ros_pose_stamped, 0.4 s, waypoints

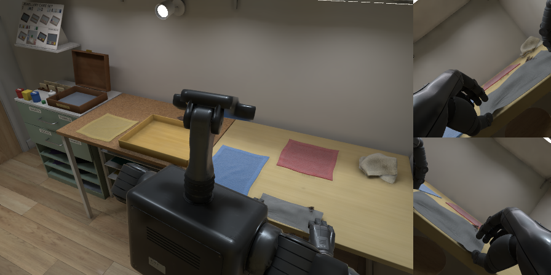R 416 -217 782, 70 24 -68, 63 24 74, 20, tips 15 29 124, 21 64 125, 4 65 125, -12 65 122, -27 67 109. L 398 -35 784, 73 -7 -68, -68 8 -73, 21, tips 15 -29 124, 21 -64 126, 4 -65 125, -13 -64 121, -27 -67 109. Base. Camera -337 -272 1602, 71 46 -54, 54 -84 -1
right_pose: {position: {x: 0.4159, y: -0.2166, z: 0.7822}, orientation: {x: 0.525, y: 0.750, z: 0.325, w: 0.236}}
right_gripper: {position: 0.0201}
right_thumb: {thumb_x: 0.0150, thumb_y: 0.0295, thumb_z: 0.1240}
right_index: {index_x: 0.0209, index_y: 0.0643, index_z: 0.1251}
right_middle: {middle_x: 0.0038, middle_y: 0.0648, middle_z: 0.1253}
right_ring: {ring_x: -0.0122, ring_y: 0.0651, ring_z: 0.1218}
right_little: {little_x: -0.0275, little_y: 0.0671, little_z: 0.1091}
left_pose: {position: {x: 0.3976, y: -0.0346, z: 0.7840}, orientation: {x: -0.613, y: 0.683, z: -0.292, w: 0.270}}
left_gripper: {position: 0.0207}
left_thumb: {thumb_x: 0.0152, thumb_y: -0.0290, thumb_z: 0.1242}
left_index: {index_x: 0.0206, index_y: -0.0644, index_z: 0.1256}
left_middle: {middle_x: 0.0039, middle_y: -0.0649, middle_z: 0.1253}
left_ring: {ring_x: -0.0127, ring_y: -0.0644, ring_z: 0.1214}
left_little: {little_x: -0.0273, little_y: -0.0669, little_z: 0.1091}
base: {forward: 0.0000, left: 0.0000, turn_left: 0.000}

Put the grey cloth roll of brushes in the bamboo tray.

right_pose: {position: {x: 0.4281, y: -0.2126, z: 0.8108}, orientation: {x: 0.549, y: 0.771, z: 0.270, w: 0.178}}
right_gripper: {position: 0.0437}
right_thumb: {thumb_x: 0.0149, thumb_y: 0.0149, thumb_z: 0.1240}
right_index: {index_x: 0.0209, index_y: 0.0788, index_z: 0.1251}
right_middle: {middle_x: 0.0038, middle_y: 0.0791, middle_z: 0.1253}
right_ring: {ring_x: -0.0122, ring_y: 0.0796, ring_z: 0.1218}
right_little: {little_x: -0.0275, little_y: 0.0805, little_z: 0.1091}
left_pose: {position: {x: 0.4090, y: -0.0351, z: 0.8123}, orientation: {x: -0.638, y: 0.699, z: -0.247, w: 0.207}}
left_gripper: {position: 0.0429}
left_thumb: {thumb_x: 0.0152, thumb_y: -0.0146, thumb_z: 0.1243}
left_index: {index_x: 0.0206, index_y: -0.0788, index_z: 0.1256}
left_middle: {middle_x: 0.0039, middle_y: -0.0781, middle_z: 0.1253}
left_ring: {ring_x: -0.0128, ring_y: -0.0769, ring_z: 0.1214}
left_little: {little_x: -0.0273, little_y: -0.0813, little_z: 0.1091}
